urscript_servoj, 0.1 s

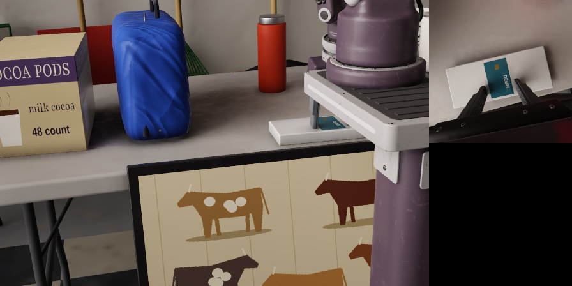R joints 6 61 -9 117 -44 -13 39, 528 -116 39, 21 -2 -98, -6 -100 0, 65. Camera -583 351 438, 92 -17 -35, -20 -98 -4
servoj([0.0965, 1.0585, -0.1601, 2.0372, -0.7675, -0.2289, 0.6736])
rq_move(103)

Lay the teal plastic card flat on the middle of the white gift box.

servoj([0.0995, 1.0489, -0.1561, 2.0412, -0.7712, -0.2223, 0.6748])
